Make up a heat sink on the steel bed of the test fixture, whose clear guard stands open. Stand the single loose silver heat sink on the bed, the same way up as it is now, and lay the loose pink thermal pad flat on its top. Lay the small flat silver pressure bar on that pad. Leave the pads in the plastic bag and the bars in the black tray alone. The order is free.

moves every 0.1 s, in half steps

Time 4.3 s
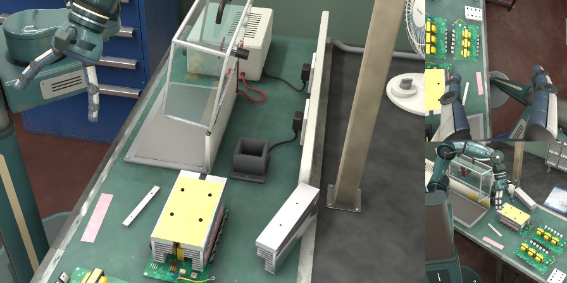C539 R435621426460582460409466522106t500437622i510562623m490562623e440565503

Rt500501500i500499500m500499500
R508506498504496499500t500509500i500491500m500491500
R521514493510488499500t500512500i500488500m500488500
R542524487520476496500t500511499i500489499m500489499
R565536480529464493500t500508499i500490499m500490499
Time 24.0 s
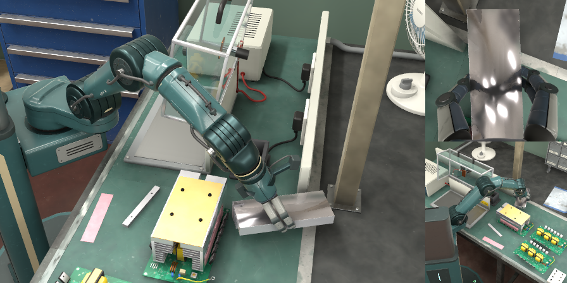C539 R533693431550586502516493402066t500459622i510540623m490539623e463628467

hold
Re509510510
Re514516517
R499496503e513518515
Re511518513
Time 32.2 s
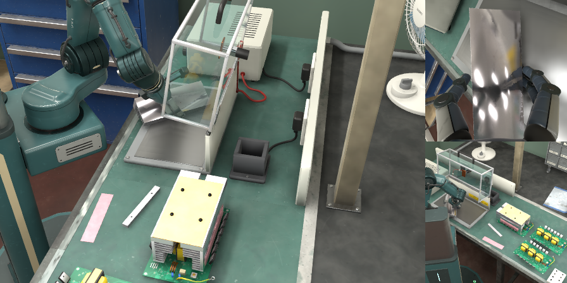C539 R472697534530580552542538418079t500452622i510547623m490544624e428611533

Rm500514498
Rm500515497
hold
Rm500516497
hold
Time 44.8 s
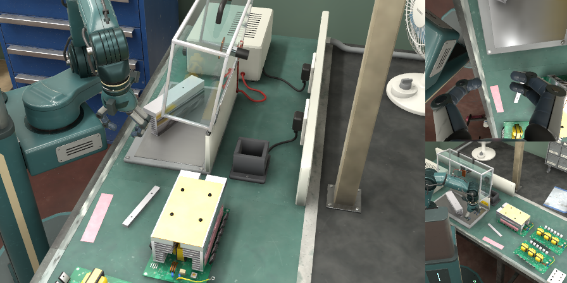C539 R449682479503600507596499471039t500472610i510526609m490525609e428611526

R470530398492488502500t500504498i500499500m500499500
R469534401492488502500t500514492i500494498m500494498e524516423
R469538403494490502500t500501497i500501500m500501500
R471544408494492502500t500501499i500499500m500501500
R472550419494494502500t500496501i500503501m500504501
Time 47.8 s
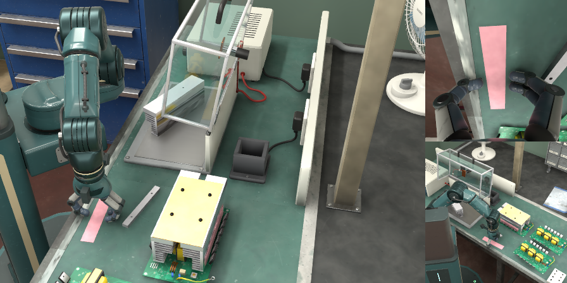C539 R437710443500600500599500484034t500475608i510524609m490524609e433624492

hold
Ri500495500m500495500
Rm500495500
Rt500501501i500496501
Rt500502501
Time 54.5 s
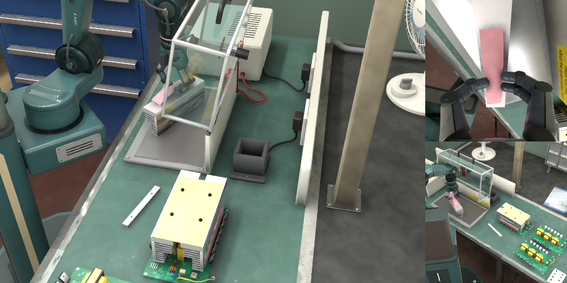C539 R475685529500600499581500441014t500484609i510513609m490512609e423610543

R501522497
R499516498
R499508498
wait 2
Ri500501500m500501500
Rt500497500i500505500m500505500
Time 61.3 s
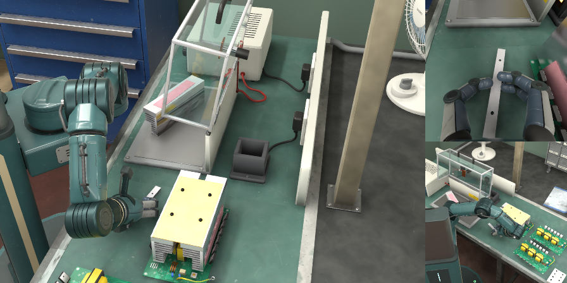C539 R461707451531558575595490469007t500488608i510507609m490512609e439644457

Ri500495500m500500501
Rt500502499i500500499m500499500
R497502503500500500500t500505498i500499498m500497499
R499502503t500507497i500498498m500495498
hold
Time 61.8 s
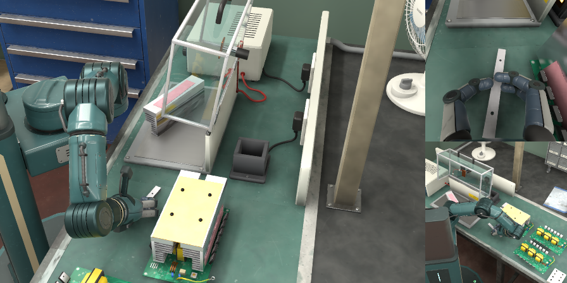C539 R460707451531558575595489469005t500489607i510504608m490513609e439644457

hold
hold
hold
R499492503t500505498
R499482503
R501468502t500504498m500494498
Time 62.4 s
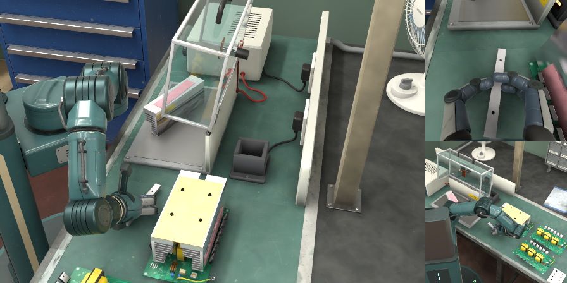C539 R460705451531559575595490469003t500490608i510503607m490513609e439643458

R501458502t500502499i500501501m500495499
R499462503
R499474503
R501486502m500496498
hold
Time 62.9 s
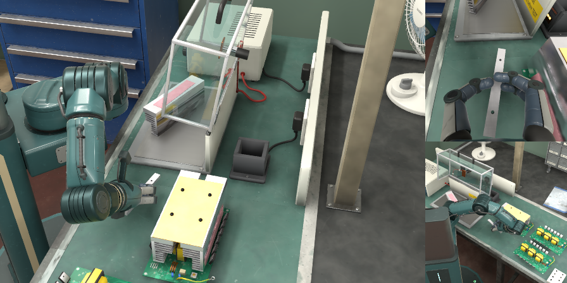C539 R461698451531559575595490469004t500489608i510503608m490512610e439639460

hold
R498500501
R497498503
R493492513
R487482525500502500500
R478466543500506500500
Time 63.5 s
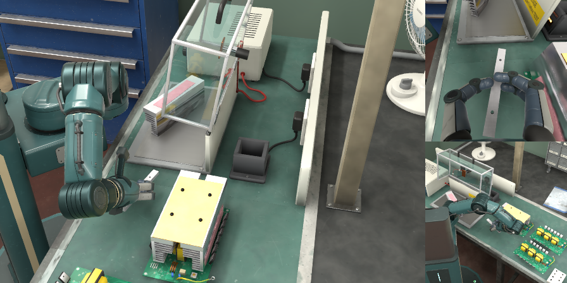C539 R459696454531558575594490468004t500489608i510503608m490512610e438636462

R471454560500508500500
R463446570500508500500
R463444575500508500500t500503498m500495498
R471450582500508500500t500504498
R483460591503506501500t500504497i500499499m500495497
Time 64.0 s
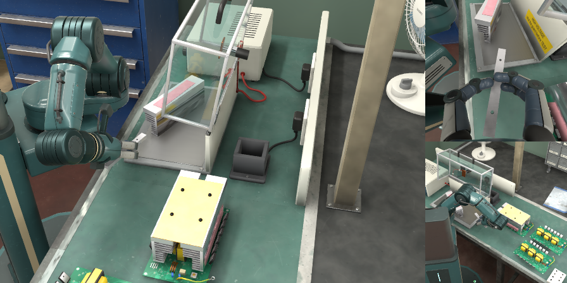C539 R451682473538559571591489460004t500489608i510503608m490512610e432622483

R499476597503504501500t500505497m500494497
R514488598i500498499
R529496598
R538500595t500506497m500493497
R547500590
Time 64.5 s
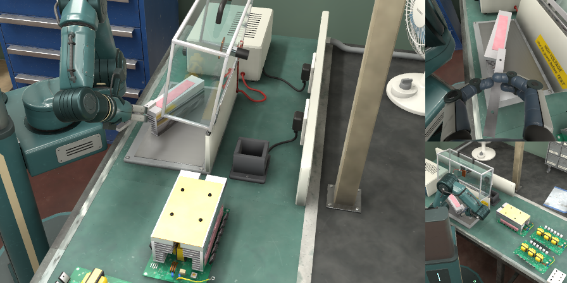C539 R456679499539559571590490458003t500490609i510502607m490512610e432613507

R554498584
R558500583
R558502583
R552502578
R543504570
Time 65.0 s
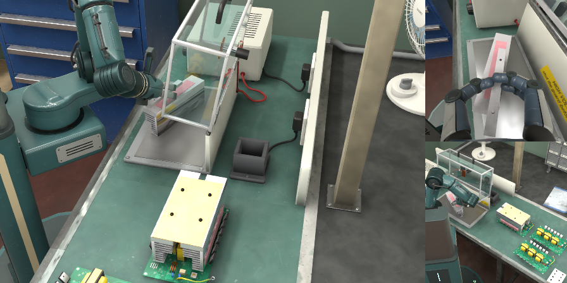C539 R471680522539559571591490459002t500490609i510502607m490513610e432611524

R530504556
R518504536
R509502516
Rt500504497i500501501m500493497
Rt500502498i500502501m500495497
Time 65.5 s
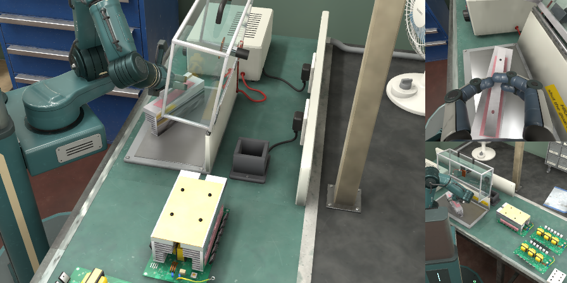C539 R476681531539559571591490459003t500490609i510502607m490513610e431610528

hold
hold
Rt500503498m500495498
hold
R501498496
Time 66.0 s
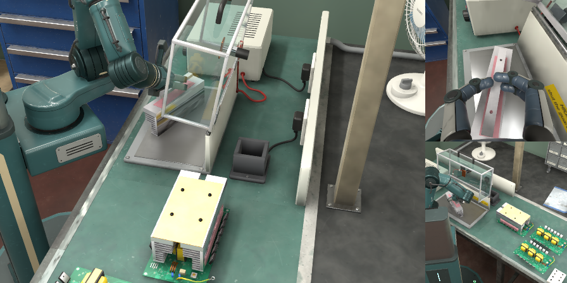C539 R476681531539559571590490459004t500489609i510503608m490512610e431610528

hold
R501500496
hold
hold
R499508498500498500500
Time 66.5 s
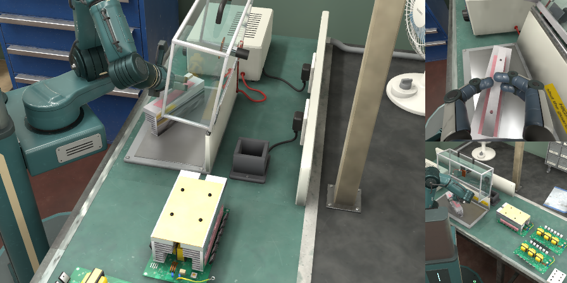C539 R476681531539559571591490459004t500489609i510503608m490512610e431610528

R497518499500496500500
R499522498
R500518500
R500510500
R499502498
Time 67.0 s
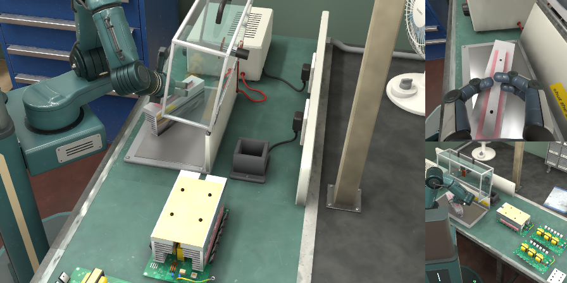C539 R476685531538559572591490460004t500489609i510503608m490512610e433611524

hold
Rm500496498
hold
Rt500501499m500499499
Rt500499500i500501500m500501500
Rt500497500i500503500m500502500
Rt500496500i500504500m500504500
Rt500495500i500505500m500505500
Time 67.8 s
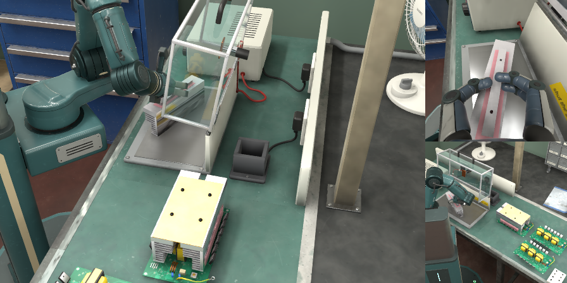C539 R476685531538559572591490460008t500487609i510506608m490514610e433611525

Rt500494500i500511501m500506500
Ri500510501m500502500
Ri500508501
hold
hold
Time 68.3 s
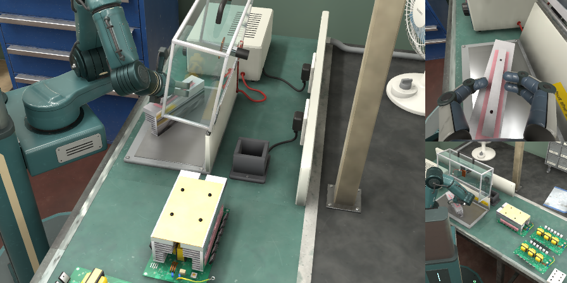C539 R476685531538559572591490460022t500481609i510517609m490518610e433611525

hold
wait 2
R499486496t500493500i500508500m500508499
R495474491t500487501i500514502m500514501
R480474471501498502500i500513501
R464476446503496503500
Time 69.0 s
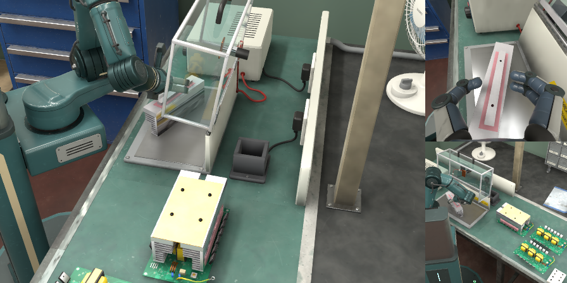C539 R474681528537559572591490461043t500471610i510528610m490528610e432610526

R456480426504496505500
R451482419504494505500
R450482415504494505500
R451482417504494507500
R454484422504494507500
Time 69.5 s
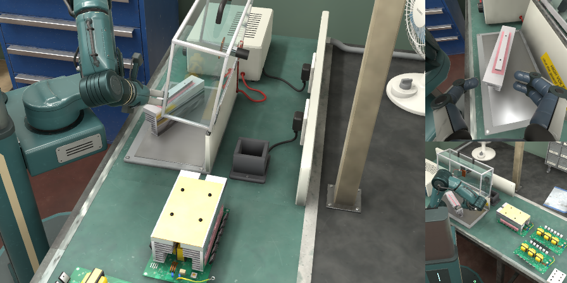C539 R460675507531558575593496464049t500468610i510532610m490532611e434612512

R459486429504494505500
R469488447504496505500
R481492466
R491498484
R497500497500498500500
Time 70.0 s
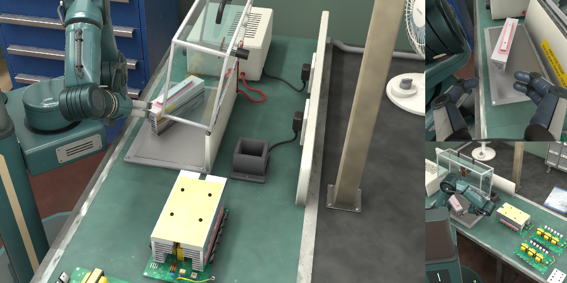C539 R453673494527557577594500467049t500468610i510532610m490532611e434614501

hold
hold
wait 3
R501500502
hold
hold
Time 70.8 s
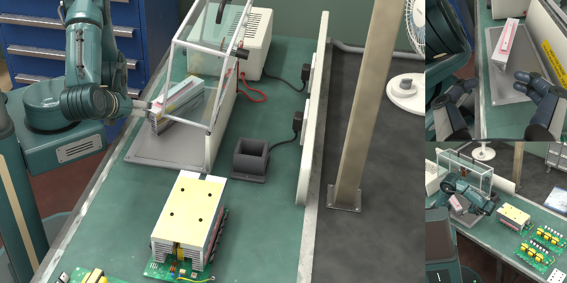C539 R453673494527557577595500468049t500468610i510532610m490532611e435614502

hold
hold
hold
hold
hold
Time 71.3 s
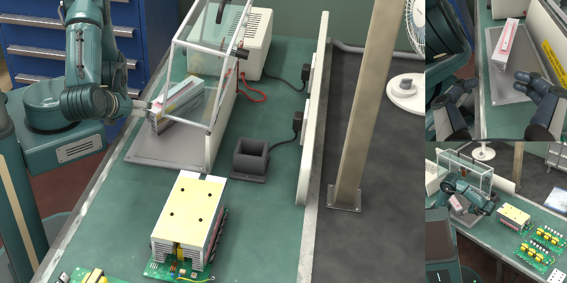C539 R453673494527557577595500468049t500468610i510532610m490532611e435614502

hold
hold
hold
hold
hold
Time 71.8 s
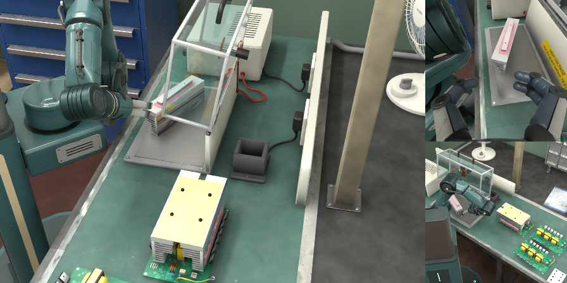C539 R453673494527557577595500468049t500468610i510532610m490532611e435614502

done
